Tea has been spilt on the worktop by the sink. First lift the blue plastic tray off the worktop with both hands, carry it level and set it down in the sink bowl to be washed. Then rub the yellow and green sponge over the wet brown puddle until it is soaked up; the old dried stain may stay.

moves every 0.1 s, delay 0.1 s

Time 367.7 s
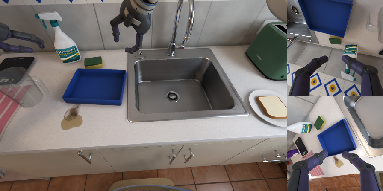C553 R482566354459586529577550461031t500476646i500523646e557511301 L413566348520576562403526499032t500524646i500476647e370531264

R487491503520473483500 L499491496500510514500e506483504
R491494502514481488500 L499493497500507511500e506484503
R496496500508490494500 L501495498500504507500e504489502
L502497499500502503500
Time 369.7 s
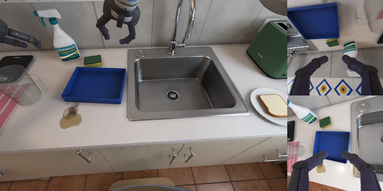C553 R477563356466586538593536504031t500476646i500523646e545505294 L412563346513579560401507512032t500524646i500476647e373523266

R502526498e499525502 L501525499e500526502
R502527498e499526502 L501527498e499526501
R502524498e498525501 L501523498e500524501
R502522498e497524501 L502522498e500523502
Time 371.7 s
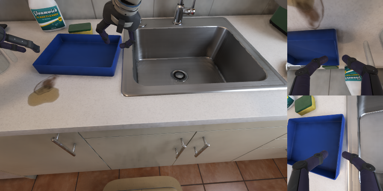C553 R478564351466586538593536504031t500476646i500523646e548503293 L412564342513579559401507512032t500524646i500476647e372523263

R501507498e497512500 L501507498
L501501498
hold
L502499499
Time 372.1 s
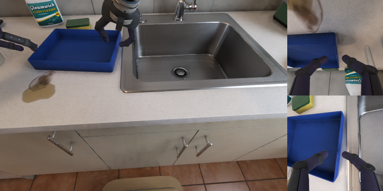C553 R478563351466586538593536504031t500476646i500523646e548503292 L412563341513579560401507512032t500524646i500476647e372524263

hold
hold
R501507499500499499500 L500506499501500500500e497502496
R500515500500497498500t500505500i500495500 L499513499503500499500t500495500i500505500e494504491
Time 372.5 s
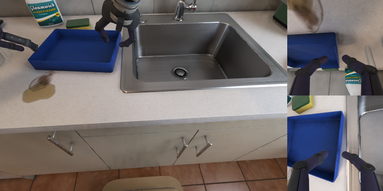C553 R478563351466586538593536504031t500476646i500523646e548503292 L412563341513579560401507512032t500524646i500476647e372524263

R499521500t500507498i500492498 L499516498t500493498i500510497e493505490
R500520499t500504500i500496500 L500515498t500496500i500505500e496504494
R502516499t500508498i500489497 L502512499t500492497i500511496e498504498
R502512499t500499501i500501501 L502509499t500501501i500498501
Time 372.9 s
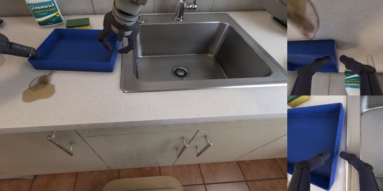C553 R477571351467587537594534506019t500481646i500518646e547506294 L412569341513578561401507512019t500518646i500483646e369524259

L501504498t500502501
R501502498t500497501 Li500495502
Rt500499500
Rt500505500i500496500 Lt500495500i500504500
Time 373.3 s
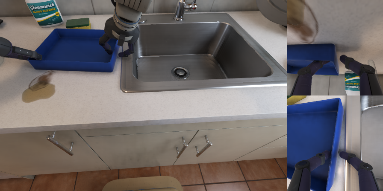C553 R477574351466586537594534506020t500481646i500518646e548508295 L412572341513578562401507512021t500519646i500482646e369526259

Li500504500
Rt500505500i500496500 Lt500495500i500504500
Rt500505500i500496500 Lt500495500i500504500
Rt500505500i500496500 Lt500495500i500504500
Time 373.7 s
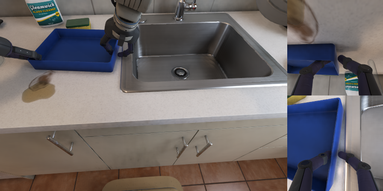C553 R477574351466586537594534506011t500486646i500514646e548508295 L412572341513578562401507512012t500514646i500486646e369525259

Rt500505500i500496500 Lt500495500i500504500
Rt500505500i500495500 Lt500495500i500504500
Rt500501500i500495500 Lt500495500i500504500
Rt500505497i500493497 Lt500499500i500502500
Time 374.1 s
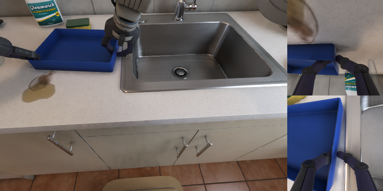C553 R477574351466586537594534506002t500491647i500510647e548508295 L412571341513578562401507512002t500508647i500490647e369526259

Rt500514492i500480489 Lt500491495i500513494
Rt500523487i500469480 Lt500482489i500526485
Rt500524486i500467478 Lt500475485i500535477
Rt500524486 Lt500477486i500534478
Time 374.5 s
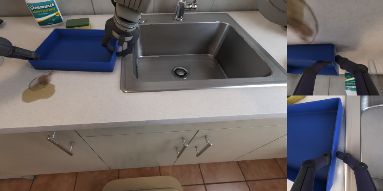C553 R477574351467587537594534506000t500493645i500508646e547508295 L412572341513578561401507512000t500506645i500491646e369525259

hold
hold
hold
hold
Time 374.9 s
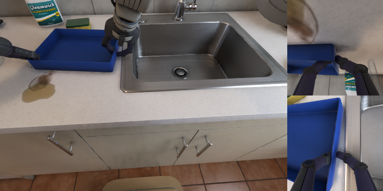C553 R477574351467587537594533506000t500493645i500508646e547508295 L412572341513578562401507512000t500506645i500491646e369525259

R501498499
R501498500
hold
hold
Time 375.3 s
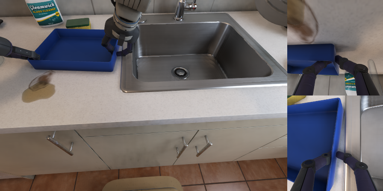C553 R477574351467587537594533506000t500493645i500508646e547508295 L412571341513578562401507512000t500506645i500492646e369525259

hold
R502494498 L502495499
R501490498 L502490499
R501485498 L501486499e503491501
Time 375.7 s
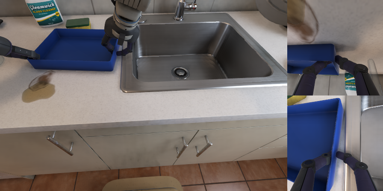C553 R477573351467587537594533506000t500493645i500508646e547508295 L412571341513578561401507512000t500506645i500492646e369525259

R501483498 L501484499e503488500
R501483499 L501484499e503488500
R501487499 L501487499e502492500
R501492499 L501492499e502494500
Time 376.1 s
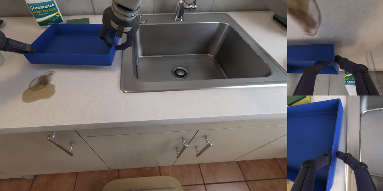C553 R477567351467587537594533506000t500493645i500508646e546506293 L412565341513578562401507512000t500506645i500492646e370521258

Le501499501
hold
hold
hold
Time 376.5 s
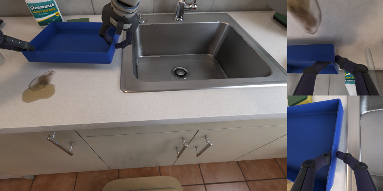C553 R477566351467587537594533506000t500493645i500508646e546505292 L412564341513578561401507512000t500506645i500492646e370520258

hold
Le501506505
R502498498 L502498499
R509499499 L509498501
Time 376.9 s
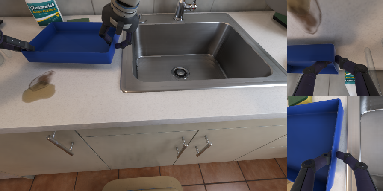C553 R477566351467587537594533506000t500493645i500508646e546505292 L412564341513578561401507512000t500506645i500492646e370521258

R518499500500501501500 L518498503500501500500
R530498502500502502500 L530499505500502500500
R538498502500502501500 L537499507500502500500
R545499502500503501500 L544499509500503500500e522491525
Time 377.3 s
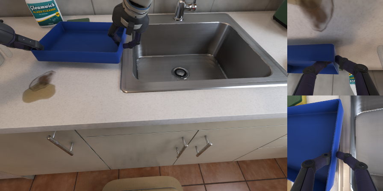C553 R485566352467586538594534504000t500493645i500508646e553504295 L420565343514578561401507514000t500506645i500492646e373520263

R549499502500503501500 L549499510501504500500
R552499503500503501500 L551499511501504500500
R552499503500503500500 L552499511500503500500
R551499503500503500500 L551499510500503500500
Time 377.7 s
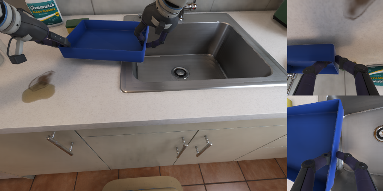C553 R505566354468586540594534500000t500493645i500508646e571502296 L439565348517578561402507519000t500506645i500492646e383516274

R551499503500503500500 L551499510501504500500
R552499503500503501500 L551499511501504500500
R551499503500503501500 L551499511501503500500e543494520
R552499503500504500500 L552499511500503500500
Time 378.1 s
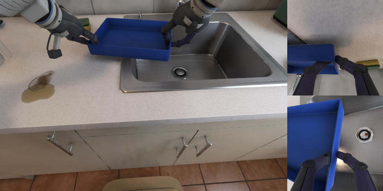C553 R526567356470586541594534496000t500493645i500508646e589503294 L460565353520578560403507523000t500506645i500492646e398514284

R550499503500504500500 L551498510501504499500
R551499503500503500500 L551499510501504499500
R550499503499503501500 L550500511501504500500
R549501503500503501500e525505487 L550502511500503500500
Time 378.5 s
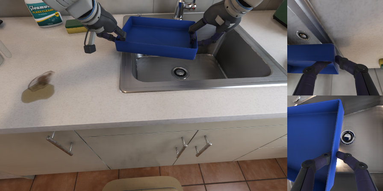C553 R547567357473586542594534491000t500493645i500508646e603505289 L481565358523578559404507528000t500506645i500492646e416512290

R549505503500503500500 L550505510501503500500
R545512503500503500500 L546513509501503499500
R541521503 L541522508
R531533503 L531533506
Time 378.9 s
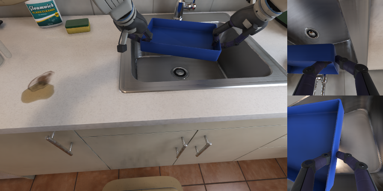C553 R567571359474586543593534487000t500493645i500508646e614509284 L500569363525578557405507532000t500506645i500492646e436514293

R522543503 L522543503501501500500
R513548502 L514549500501500500500
R509548502 L509550499
R507545501501499500500 L507546498e510528502
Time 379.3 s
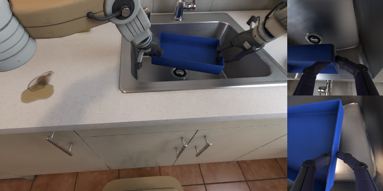C553 R576590361474587543593534487000t500493645i500508646e620518283 L509587364525578557405507532000t500506645i500492646e446525294

R506541501e502515503 L506542498501499499500e512525500
R505536501501499501500e500518505 L505537498t500478487i500534477
R504531501501499501500 L504532498500499500500
R503527500 L503527498500499500500
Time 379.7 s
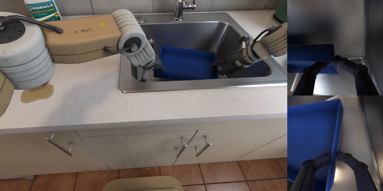C553 R579606362474587543593534488000t500493645i500508646e621526284 L512604364525578558405507531000t500506645i500492646e450535294

R502522500501499500500 L502522498
R501515500 L501516498
R500510499 L500511499
R500505499 L500506498
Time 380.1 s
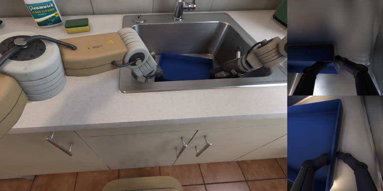C553 R580615362474586543593534489000t500493645i500508646e620532286 L514613364524578558405507530000t500506645i500492646e453542293

hold
hold
R499499499500500500500t500520489i500472483 Lt500481489i500530481
Rt500509496i500487494 Lt500492496i500513494
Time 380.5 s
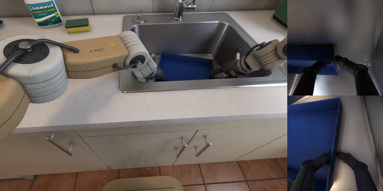C553 R580617363474586543593534489000t500493645i500508645e620533286 L514614365524577558405507530000t500506645i500492646e453543293

Rt500499500i500501500 Lt500501500i500499500
Rt500497500i500503500 Lt500503500i500497500
Rt500495500i500504500 Lt500504500i500496500
Rt500490500i500509501 Lt500511500i500490500
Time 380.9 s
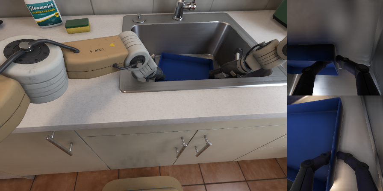C553 R580617362474586543593534489004t500490646i500510646e620533286 L514615365524578558405507530003t500509646i500490646e453543293

Ri500510501 Lt500512500
Ri500506500 Lt500507500
Ri500502500 Li500496501
hold
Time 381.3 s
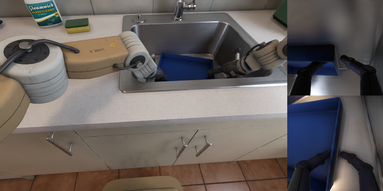C553 R580617362474586543593534489021t500481646i500519646e620533286 L514615364524578558405507530022t500520646i500481646e453543293

hold
Li500501500
Li500501500
R498498499 L497499498
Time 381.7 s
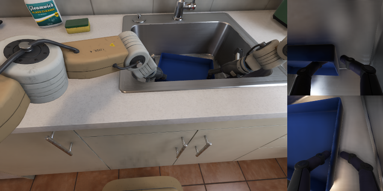C553 R580617362474586543593534489021t500481646i500519646e620533286 L514615364524578558405507530023t500520646i500480647e453543293

R497498499 L496499498
hold
L498498499
hold
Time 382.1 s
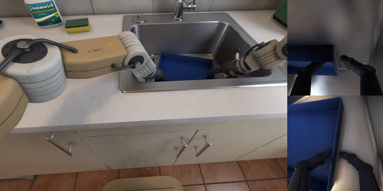C553 R579617362474586543593534489021t500481646i500519646e620533286 L513615364524578558405507530023t500520646i500480647e453543294

hold
R499488499 L499488498
R499477499 L498478498
R499465499 L496467499500499500500i500501500
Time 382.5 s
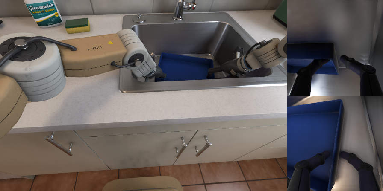C553 R579614363474586543593534489021t500481646i500519646e620532286 L513612364524577558405507530023t500520646i500480647e452542293

R498458498 L494461500
R497451499 L491453502501498500500
R496446498 L489449503501497500500
R496442497 L487445504501497501500
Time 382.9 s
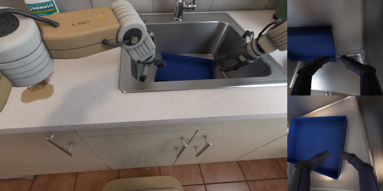C553 R579597362473586543593534489021t500481646i500519646e621525284 L511596365523577560404507528022t500520646i500481647e450533294

R497441493 L486444504501497501500t500506500i500494500
R500446484e499474489 L483446505502496501500t500518500i500482500
R501452475e504477483 L478449506502495500500t500529500i500471500
R503465469 L469457509503494501500t500535500i500464500
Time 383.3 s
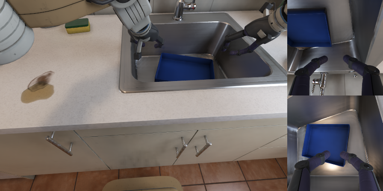C553 R579575358473586544593534489021t500481646i500519646e621515279 L505574368519576562403505524044t500531646i500471647e448521292

R503476468 L460466512503492501500t500527500i500470499
R503484473 L454479515504491501500t500516500i500481499
R502489479 L449488516505490501500t500507500
R500494488 L447496517505490501500
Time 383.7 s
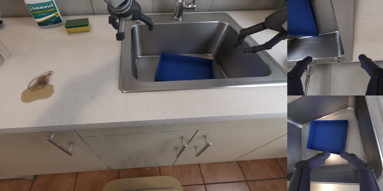C553 R580566348474586544593534489021t500481646i500519646e626511271 L491562373513574567401504515107t500562646i500439647e441513292

L446498517504490501500
R499498498 L447499516504490501500
L447499516505490502500
L448499516505490502500
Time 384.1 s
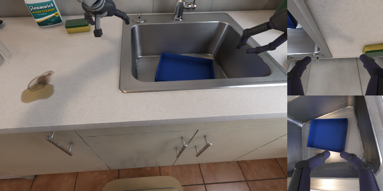C553 R581565345474586543593534489021t500481646i500519646e628511269 L467561381501569572400502499113t500565646i500436647e429514293

L447499517505490501500
L449500516505490501500e484504499
L451500515504491501500
L457498513504492501500
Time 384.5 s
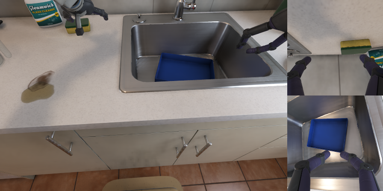C553 R581565345474586543593534489021t500481646i500519646e628511269 L445561389489564576401500485113t500565646i500436647e421516293

L463499510503493501500
L472499508503495501500
L479499505502496501500
L489499502
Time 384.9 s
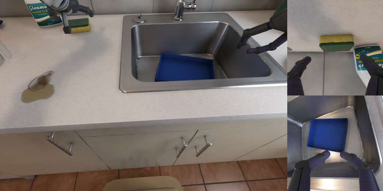C553 R581565345474586543593534489021t500481646i500519646e628511269 L432561394482561577403500477113t500565646i500436647e417518292

L495499499501499500500
L499499498
hold
hold
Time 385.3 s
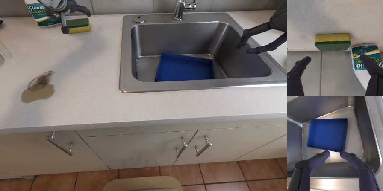C553 R581565345474586543593534489021t500481646i500519646e628511269 L430561394480560577403500476113t500565646i500436647e416518292

hold
hold
L500499498
hold
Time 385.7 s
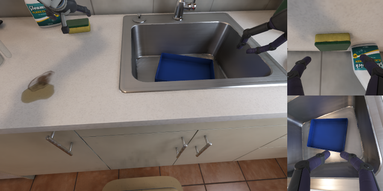C553 R581565345474586543593534489021t500481646i500519646e628511269 L430561394480560577403500475113t500565646i500436647e416518292

hold
hold
L498504504t500499500
L497510510500501499500i500501500
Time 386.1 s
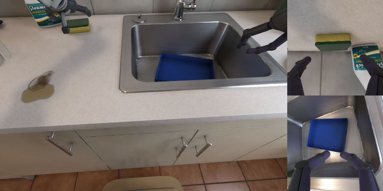C553 R581565345474586543593534489021t500481646i500519646e628511269 L430561394480560577403500475113t500565646i500436647e416518293

L498517514t500495500i500506501
L497518514501501500500t500497500i500502500
L498520510t500497501i500505501
L497517505t500500499i500500499
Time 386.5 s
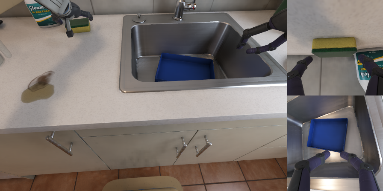C553 R581565345474586543593534489021t500481646i500519646e628511269 L429569401481560577403500477106t500561646i500439647e421523295

L498514503t500499500i500504500
L498510501t500502499i500499499
L499504499t500501500
L499501498
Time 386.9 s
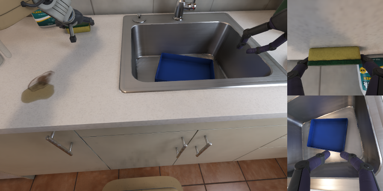C553 R581565345474586543593534489021t500481646i500519646e628511269 L429574402481560578403500477104t500562646i500441647e423528296

hold
Lt500493500i500506500
Lt500487500i500513500
Lt500488500i500513500
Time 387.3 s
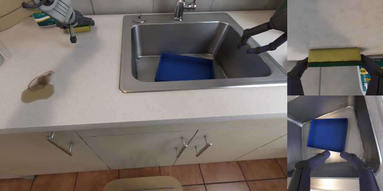C553 R581565345474586543593534489021t500481646i500519646e628511269 L429575403481560578403500477099t500558646i500443646e423528296

Li500506500
Lt500495500i500506500
Lt500494500
Lt500502500i500506500
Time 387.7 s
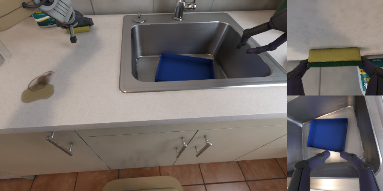C553 R581565345474586543593534489021t500481646i500519646e628511269 L429575403481560578403500477085t500550646i500450646e423528296

Lt500498500i500513500
Lt500497500
Lt500494500i500512500
Lt500493500i500510500
